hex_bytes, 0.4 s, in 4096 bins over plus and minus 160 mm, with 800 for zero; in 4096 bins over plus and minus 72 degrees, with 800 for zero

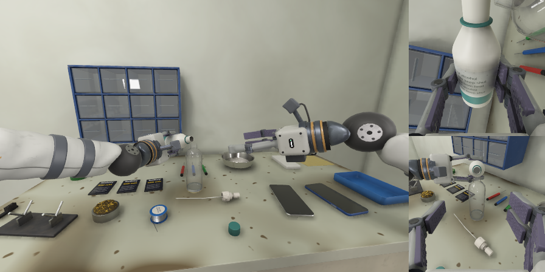R 97 117 407, -79 26 56, 58 0 82, 89. L -108 153 553, 28 9 96, 22 96 -16, 49. Camera 306, 0 23 97, 100 0 0

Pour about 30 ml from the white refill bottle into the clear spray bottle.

80080080080080080041A8147697FB8597FA8E1A28
